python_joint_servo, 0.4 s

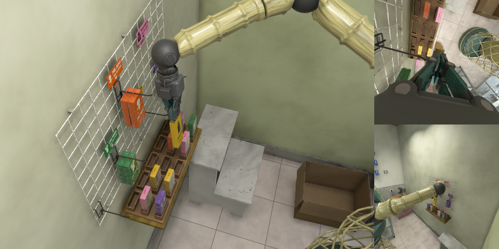R joints 114 41 58 80 122 78 -47, 853 -286 382, -10 16 -98, -97 22 13, 0. Torso joints 781. Base. Camera 740 496 1301, 5 -62 -78, -100 -8 0
arm.servo_j([1.985, 0.719, 1.009, 1.397, 2.123, 1.366, -0.821])
arm.gripper.move(0.000)
torso.move(0.781)
base.move(0.000, 0.000, 0.000)

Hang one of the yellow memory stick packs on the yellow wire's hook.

arm.servo_j([1.963, 0.695, 1.019, 1.326, 2.139, 1.380, -0.853])
